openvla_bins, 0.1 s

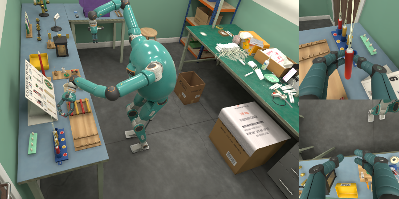R -478 -521 1903, -10 63 77, 25 77 -59, 26, tips 0 -22 145, 12 21 146, -12 21 146. L -563 93 1424, -26 96 -14, -96 -28 -10, 16, tips 0 17 145, 12 -16 146, -12 -16 147. Base. Camera 1260, 14 -72 -67

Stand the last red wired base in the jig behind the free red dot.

128 128 128 128 128 128 52 128 128 128 128 128 128 128 128 128 124 130 125 114 128 129 1 128 128 128 128 128 128 128 128 128 128 128 128
